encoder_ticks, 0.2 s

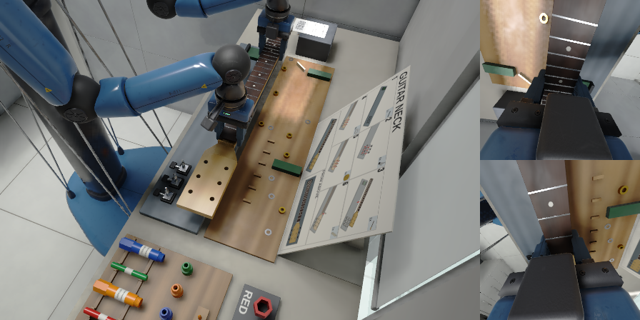R joints -26 10 99 0 -110 -64, 453 -37 87, 0 0 -100, 100 -1 0, 44. L joints 15 7 104 0 -110 -106, 456 320 87, 0 0 -100, -100 1 0, 54. Torso joints 725. Base. Camera 631 -537 742, -16 55 -82, 94 33 3
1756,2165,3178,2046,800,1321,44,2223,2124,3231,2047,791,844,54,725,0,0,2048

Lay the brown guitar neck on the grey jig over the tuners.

1727,2108,3252,2049,781,1351,34,2243,2062,3304,2048,778,820,44,725,0,0,2048
